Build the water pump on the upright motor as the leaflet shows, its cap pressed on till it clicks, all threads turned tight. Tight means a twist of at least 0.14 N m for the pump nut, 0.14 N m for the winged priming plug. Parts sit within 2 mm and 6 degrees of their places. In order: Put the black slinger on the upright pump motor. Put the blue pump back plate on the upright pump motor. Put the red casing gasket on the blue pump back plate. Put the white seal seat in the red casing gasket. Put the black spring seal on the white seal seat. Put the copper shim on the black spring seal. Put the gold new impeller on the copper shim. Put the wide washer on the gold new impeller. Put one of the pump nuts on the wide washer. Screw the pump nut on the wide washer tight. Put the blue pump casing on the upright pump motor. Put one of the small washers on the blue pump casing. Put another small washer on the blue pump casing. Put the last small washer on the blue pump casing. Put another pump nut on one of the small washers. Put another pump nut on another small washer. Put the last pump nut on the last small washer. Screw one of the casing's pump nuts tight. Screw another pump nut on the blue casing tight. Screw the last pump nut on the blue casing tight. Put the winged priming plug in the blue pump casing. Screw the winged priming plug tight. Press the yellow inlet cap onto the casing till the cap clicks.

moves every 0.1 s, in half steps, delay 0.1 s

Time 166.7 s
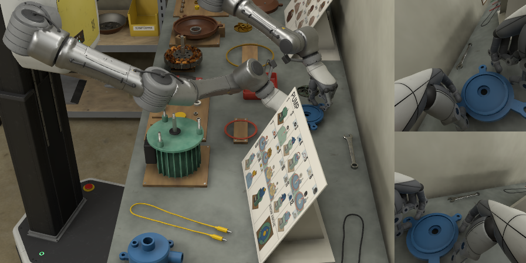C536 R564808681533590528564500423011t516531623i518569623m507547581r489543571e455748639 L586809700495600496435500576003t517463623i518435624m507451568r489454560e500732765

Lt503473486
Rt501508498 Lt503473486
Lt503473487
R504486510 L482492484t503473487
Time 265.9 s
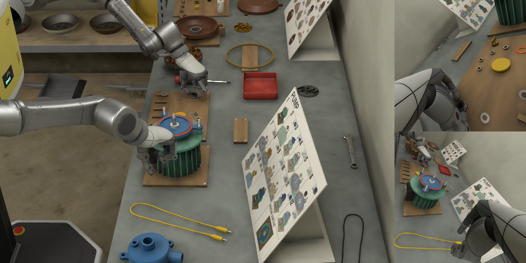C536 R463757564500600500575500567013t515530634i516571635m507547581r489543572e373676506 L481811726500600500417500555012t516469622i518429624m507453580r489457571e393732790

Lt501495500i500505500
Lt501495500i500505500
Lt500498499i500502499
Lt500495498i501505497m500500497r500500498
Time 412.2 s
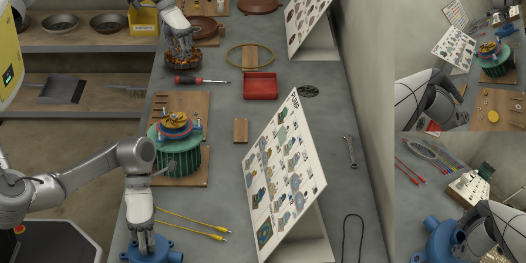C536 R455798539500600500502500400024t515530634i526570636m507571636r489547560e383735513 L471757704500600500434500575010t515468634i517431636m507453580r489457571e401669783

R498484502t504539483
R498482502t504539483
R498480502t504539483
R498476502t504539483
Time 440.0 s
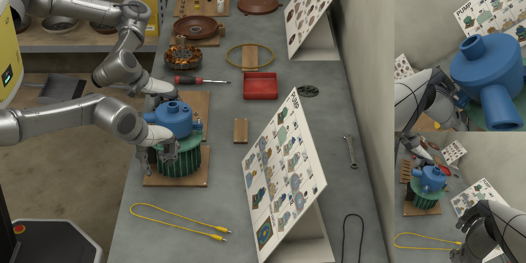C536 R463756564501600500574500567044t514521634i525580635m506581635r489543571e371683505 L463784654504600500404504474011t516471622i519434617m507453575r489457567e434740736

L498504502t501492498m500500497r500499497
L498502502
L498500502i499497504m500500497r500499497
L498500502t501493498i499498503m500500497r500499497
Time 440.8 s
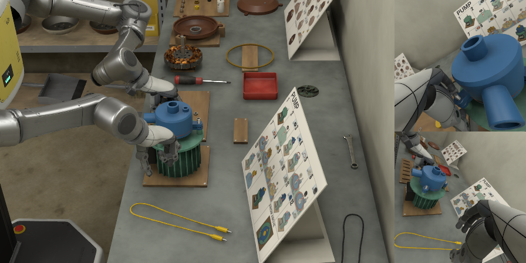C536 R463756564501600500574500567044t514521634i525580635m506581635r489543571e370683505 L462784654503600500404503473007t517466622i519434620m507452568r489454561e434740736

L494496514t500499500m500500502r500500502e504478512
L492498522t499502500m500501504r500502504e500482522
L492500528496502500500t499504500i499498501m500501510r500503509
L491508534488504500500t499504501m500501509r500502508
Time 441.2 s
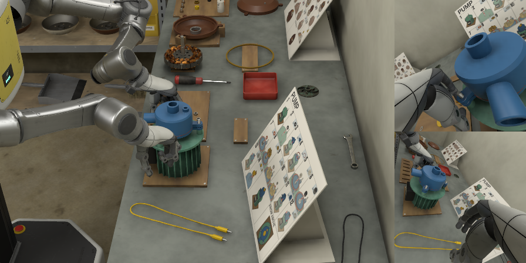C536 R463757564501600500574500567044t514521634i525580635m506581635r489543571e370683505 L461784658503600499404503474008t517466622i518431623m507453573r489456565e433737741

L489522540482506500500r500501506
L489536532480508498500
L490548516480506498500m500500501
L494554500482504498500m500500501e468534529
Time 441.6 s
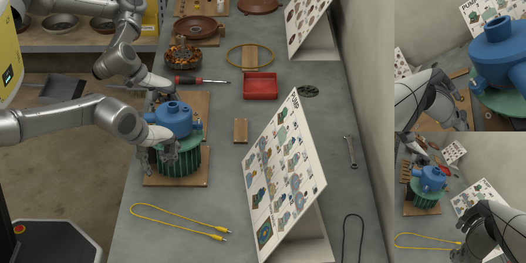C536 R463756564501600500574500567044t514521634i525580635m506581635r489543571e370683505 L460789663503599487402500478011t516469623i518430623m507453579r489457571e425742754

L496558490484502496500e474536514
L498552488486502496500
L498542490488502498500
L498526496
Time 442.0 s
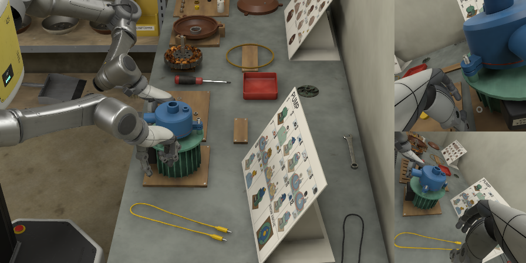C536 R463757564501600500574500567044t514521634i525580635m506581635r489543571e370683505 L459802660504597476402499480011t516469623i518430623m507453580r489457571e420749756

hold
L498502500
L498500500
hold
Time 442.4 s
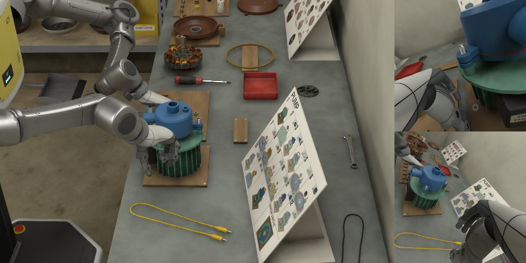C536 R463756564501600500574500567044t514521634i525580635m506581635r489543571e370683505 L459803660504597475402499480011t516469623i518430623m507453580r489457571e420750756

L500506496498500498500
L502518484
L504528478
L504530476500498498500
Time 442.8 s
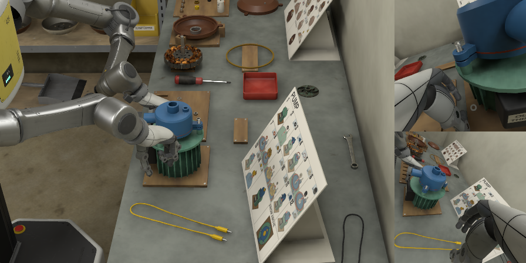C536 R463756564501600500574500567044t514521634i525580635m506581635r489543571e370683505 L460807657505597475402500480011t516469623i518430623m507453580r489457571e420753753

L504528480e502516476
L502524486e502510482
L500516494
hold
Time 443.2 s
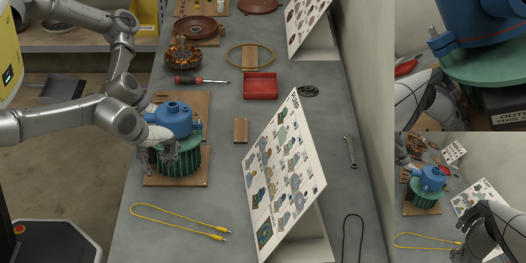C536 R463756564501600500574500567044t514521634i525580635m506581635r489543571e370683505 L461812653506597475402500479011t516469622i518430623m507453580r489457571e420756749

hold
Lt500498500i500502500
Lt501495500i501504500
Li501505500
Lt501495500i501505500
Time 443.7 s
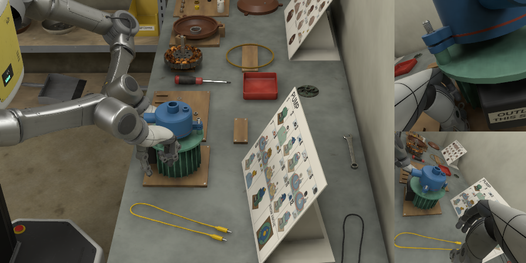C536 R463757564501600500574500567044t514521634i525580635m506581635r489543571e371683505 L461812653506597475402500479006t517465622i519433623m507453580r489457571e420756749

Lt501495500i500504500
Lt501495500i500504500
Lt501495500i500504500
Lt500499500i500501500
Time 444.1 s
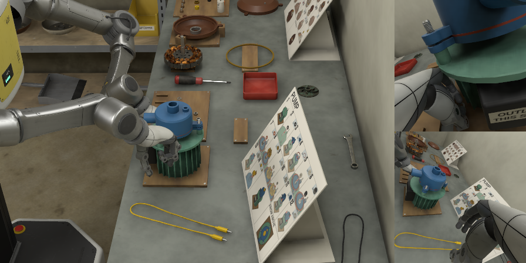C536 R463756564501600500574500567044t514521634i525580635m506581635r489543571e370683505 L461812653506597475402500479000t518461622i519437624m507453580r489457571e420756749

Lt500497498i500503498m500500499r500500499
Lt500494497i501506497m500500496r500500497
Lt500494498
Li501505498m500500496r500500497
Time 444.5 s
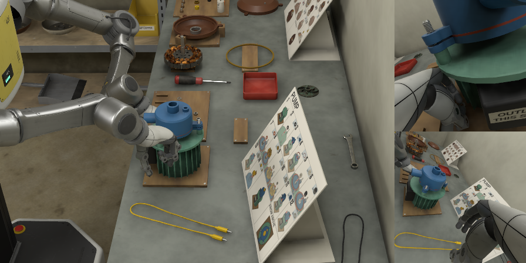C536 R463757564501600500574500567044t514521634i525580635m506581635r489543571e370683505 L461812653506597475402500479000t518461622i519437623m507453577r489457569e420756749

Lt500497499i500503499m500500497r500500497
Lm500500497
Lt500497499m500499498r500499498
Lt500497499
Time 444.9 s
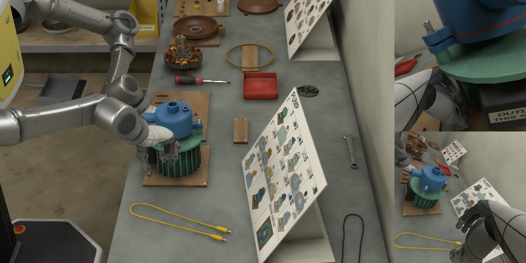C536 R463756564501600500574500567044t514521634i525580635m506581635r489543571e370683505 L461812653506597475402500479000t518461622i519437624m507453573r489456565e420756749

L498492504
L498484506
L498480508
L496478508
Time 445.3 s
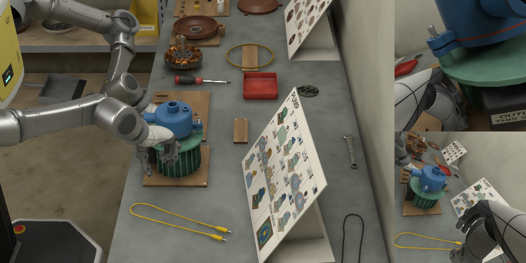C536 R463757564501600500574500567044t514521634i525580635m506581635r489543571e370683505 L461810654506597475402500479000t518461622i519436624m507452573r489456565e420755750

L496476512
L496476512
L496486508
hold
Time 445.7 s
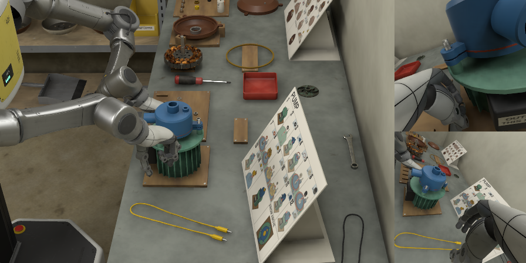C536 R463756564501600500574500567044t514521634i525580635m506581635r489543571e370683505 L460806656506597474402500479000t518461622i519436624m507452573r489456565e420754752

L498498502
hold
L498494504
L496482508e506484508
L496466512
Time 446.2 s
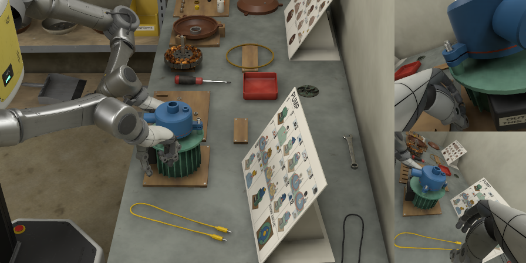C536 R463757564501600500574500567044t514521634i525580635m506581635r489543571e370683505 L460804657506597474402500479000t518461622i519436624m507452573r489456565e420752753

L494450516
L492440516
L494432512500498500500e514466512
L496430508500496500500e520462502
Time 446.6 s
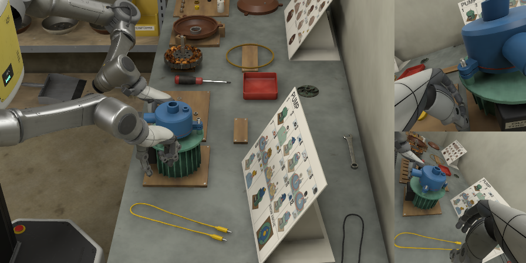C536 R463757564501600500574500567044t514521634i525580635m506581635r489543571e370683505 L459795659506596474402500479000t518461622i519436624m507452573r489456565e422746756

L498426504500494500500t500496499i501504498e522462496
L500424500500494502500i501505498m500500499r500499499e524462492
L498424500500494502500t500495498m500500498r500499498e524462488
L498426500502494500500t500494498i501506497m500500497r500499497e524462488
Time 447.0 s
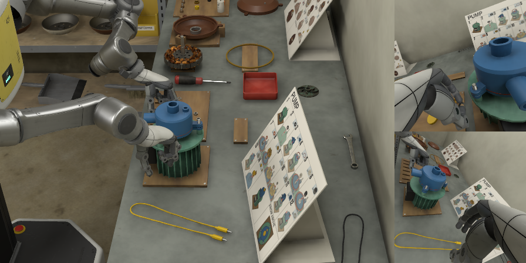C536 R463757564501600500574500567044t514521634i525580635m506581635r489543571e370683505 L459779660507596474403500475000t518461623i519437624m507452572r489455564e426739755

L498432496502494500500t500494497e524464480
L500442490t500493498m500499498r500499498
L504462476500498500500t500494498i501506498
L505484466t500496499i501504499m500500501r499500500
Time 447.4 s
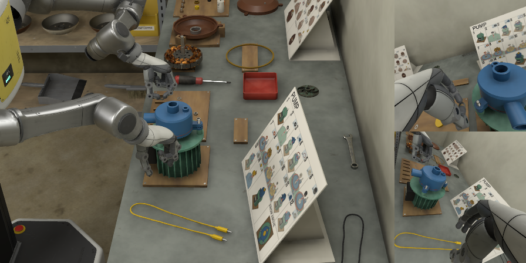C536 R463756564501600500574500567044t514521634i525580635m506581635r489543571e370683505 L459766658508596475404500472000t518461623i519437624m507452569r489454561e431733750

L505496462t500497499m500501502r500501502
L504502470t500497499m500501503r500501503
L502502484t500497499m500501503
hold
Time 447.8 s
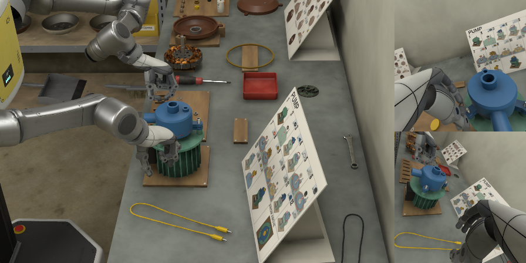C536 R463757564501600500574500567044t514521634i525580635m506581635r489543571e370683505 L461766650508597475404500471000t518461623i519437624m507452571r489455563e434734743

hold
hold
L496510502500498498500
L498522502502498496500
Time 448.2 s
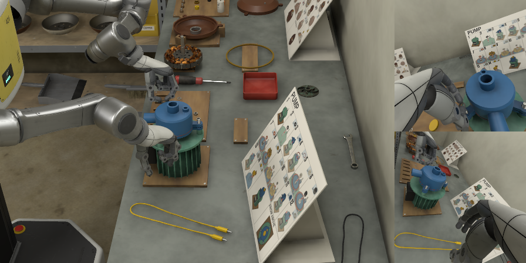C536 R463756564501600500574500567044t514521634i525580635m506581635r489543571e370683505 L461766650508596475404500471000t518461623i519437624m507453573r489455564e433734743

L498526502t500497499r500501501e498508498
L498522502
L498518502
L498516502i500503498
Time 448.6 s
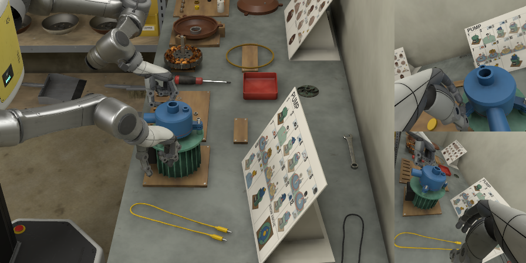C536 R463757564501600500574500567044t514521634i525580635m506581635r489543571e370683505 L461771650510597476404502471000t518461623i519437624m507453573r489456565e433736743

L498508502t500499500i500501500
L498502502t500501500i500499500
hold
Lt500502500i500498500
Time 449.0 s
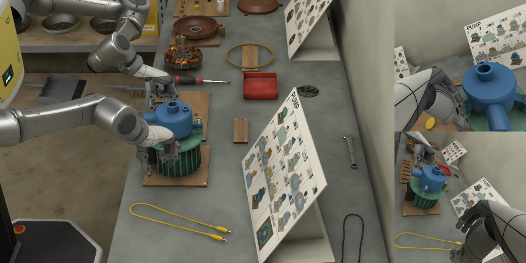C536 R463756564501600500574500567044t514521634i525580635m506581635r489543571e370683505 L461773650510597476404502471000t518461623i519436624m507453573r489456565e432737743

Lt499504500i499496500m500500503r500500502
Lt499507500i499494500m500500505r500501504
Lm500500505r500501505
Lm499500504
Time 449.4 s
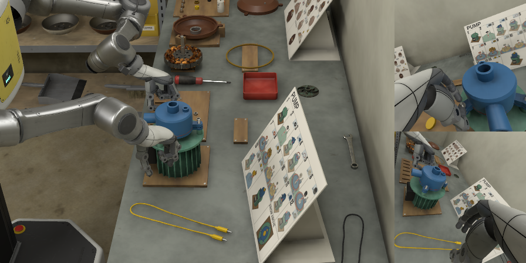C536 R463756564501600500574500567044t514521634i525580635m506581635r489543571e370683505 L461773650510597476404502471008t517466623i518431624m507453577r489456568e432737743

Lr500500502
Li500500499r500500501
Lm500500501r500500501
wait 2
L498482502
L498464502
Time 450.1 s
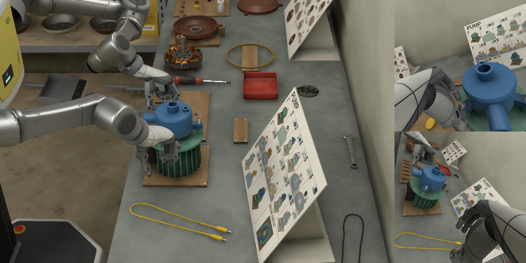C536 R463757564501600500574500567044t514521634i525580635m506581635r489543571e370683505 L461773650509597476404502471011t516469623i518430623m507453580r489457571e433737743

L498446502
L498434502e516456496
L498428502e522424498
L498428508502502500500e520404508
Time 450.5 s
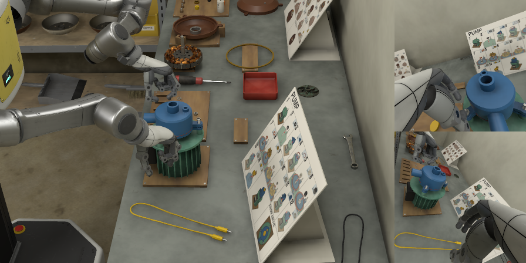C536 R463757564501600500574500567044t514521634i525580635m506581635r489543571e370683505 L461759650510597476404502471011t516469623i518430623m507453580r489457571e436727742

L500440530502510502500e501420540
L505456558504518502500e477450576
L507482586504522502500e456472601
L508506596506526502500
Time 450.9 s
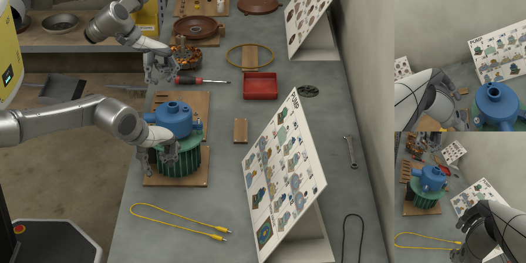C536 R463757564501600500574500567044t514521634i525580635m506581635r489543571e370683505 L462750658507597477402502479011t516469623i518430623m507453580r489457571e432714756

L507522582506530502500
L505534564506532502500
L505546560506534502500
L505556566508534500500
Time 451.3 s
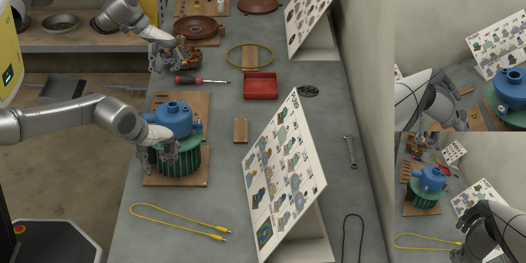C536 R463756564501600500574500567044t514521634i525580635m506581635r489543571e370683505 L463757676500598482400501505011t516469623i518430623m507453580r489457571e419714774

L505566574508534498500
L505572578506534498500e433498561
L507572580506536498500e435492555
L507572582506536498500
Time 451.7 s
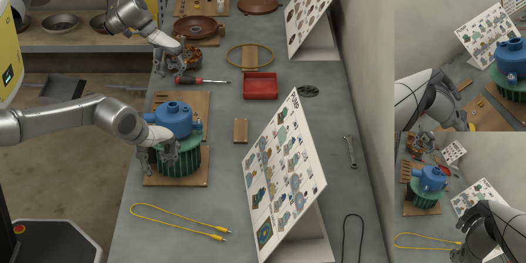C536 R463756564501600500574500567044t514521634i525580635m506581635r489543571e370683505 L465772692498599488405501530011t516469623i518430623m507453580r489457571e406714787

L505574580508536498500
L505574578508536498500
L505572578506536496500
L507570580506536496500
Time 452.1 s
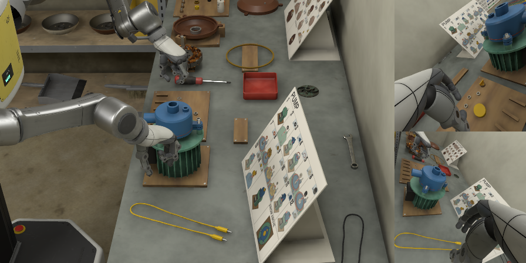C536 R463756564501600500574500567044t514521634i525580635m506581635r489543571e371683505 L466788708497600494416501555011t516469623i518430623m507453580r489457571e396713794

L505570578506534496500
L505564572506532494500
L503548556504524496500
L501530536504516498500
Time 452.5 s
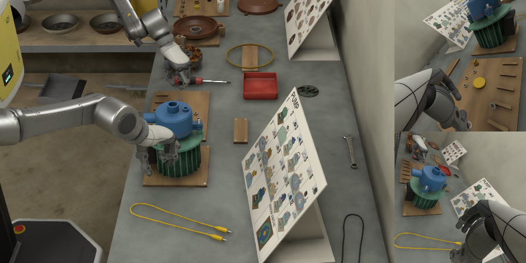C536 R463756564501600500574500567044t514521634i525580635m506581635r489543571e371683505 L468800722499600499429501571011t516469623i518430623m507453580r489457571e394710796

L500514516502508498500
hold
L498498500
hold
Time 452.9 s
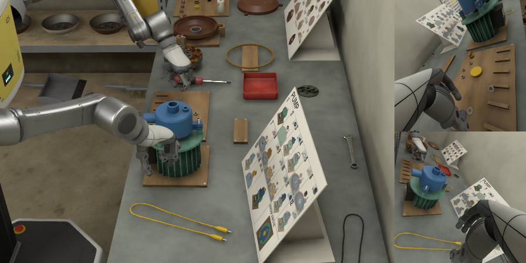C536 R463756564501600500574500567044t514521634i525580635m506581635r489543571e371683505 L468803726500600499433501574011t516469623i518430623m507453580r489457571e394709795

hold
hold
hold
L496498498
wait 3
L498512498
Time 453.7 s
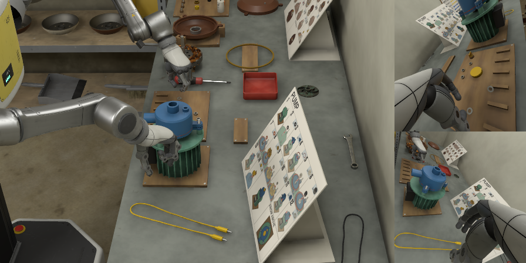C536 R463756564501600500574500567044t514521634i525580635m506581635r489543571e371683505 L468803725500600499433500574011t516469623i518430623m507453580r489457571e394709795

L498526498
L498536498
L498536500
L498532500
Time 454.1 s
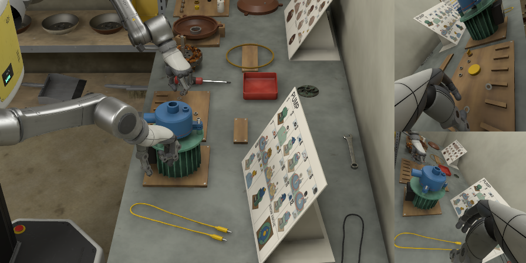C536 R463756564501600500574500567044t514521634i525580635m506581635r489543571e371683505 L468809725500600499433500574011t516469623i518430623m507453580r489457571e395714795

L498522498
L498512500
hold
Lt500498500i499501501
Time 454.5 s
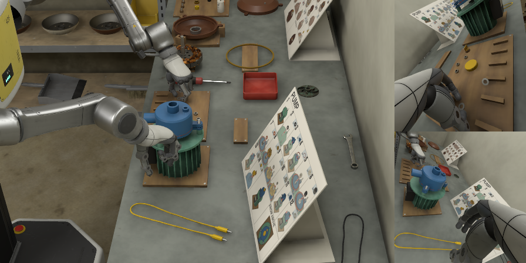C536 R463756564501600500574500567044t514521634i525580635m506581635r489543571e371683505 L468813725500600499433501574011t517469622i518430623m507453580r489457571e395717794

Lt501495500i500504501
hold
Lt501495500i501505500
Lt501495500i501505500
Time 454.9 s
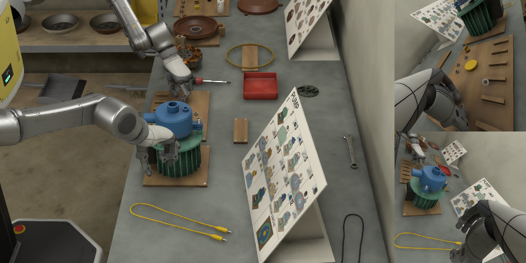C536 R463757564501600500574500567044t514521634i525580635m506581635r489543571e371683505 L468813725500600499433501574005t517464622i518432624m507453580r489457571e395717794

Lt501495500i501505500
Lt501495500i500504501
Lt500499500i499500500
Lt500497499i500502499m500500499r500500499
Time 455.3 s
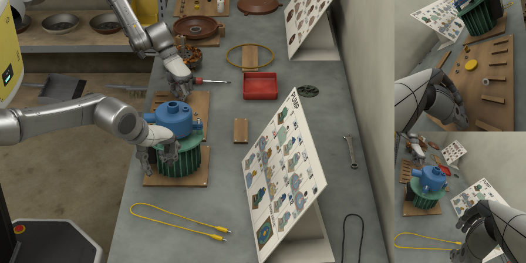C536 R463756564501600500574500567044t514521634i525580635m506581635r489543571e371683505 L468812725500600499433501574000t518460623i519436624m507453580r489457571e395717794

Lt501494497i501505497m500500497r500500497
Lt501494498m500500496
Li501506498r500500497
Lt500494498m500500497r500500497
